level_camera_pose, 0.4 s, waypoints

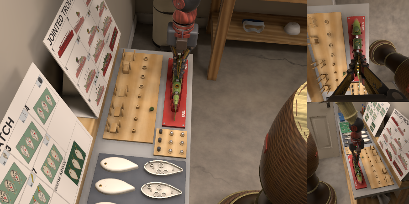R 103 753 795, 1 100 0, 100 0 -10, 1. Base. Camera 852, 2 76 65, 100 -2 0
R526688449501600500600500490001 B500500500

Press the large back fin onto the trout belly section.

R526688449501600500600499490014
